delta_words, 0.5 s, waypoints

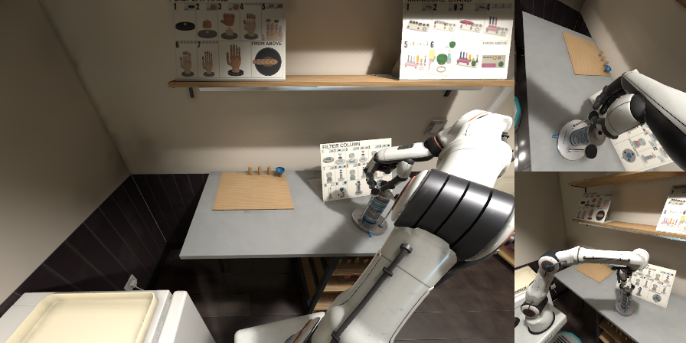R 471 425 513, 1 100 2, -73 0 69, 16, tips 22 48 176, 34 85 178, 9 85 178, -14 57 94, -30 55 84. Base. Camera 1553, 0 57 82, 100 0 0

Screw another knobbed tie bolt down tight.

R down 1 away 2 tipnear 1 ccw 21 tipleft 1 close 1t500500500m500500500r500501500l500500500 B500500500
